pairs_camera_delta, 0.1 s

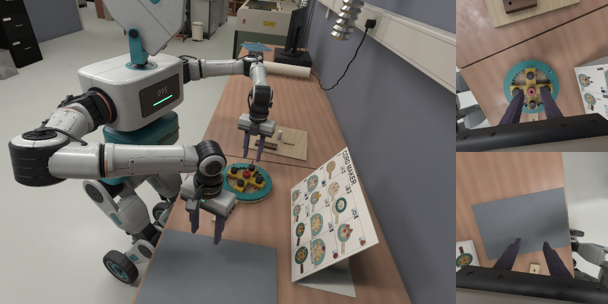R -59 221 693, -8 80 59, -89 -33 33, 60. L 95 17 1006, -7 81 58, 92 28 -27, 42. Base. Camera 730, 8 -81 -59

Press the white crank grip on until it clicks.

R: position x=+0 y=+0 z=+0 rotation rx=+0.0 ry=-0.2 rz=+0.0 | L: position x=+25 y=-24 z=+39 rotation rx=+0.7 ry=-2.1 rz=-1.3 | base forward=+0 left=+0 turn_left=+0.0
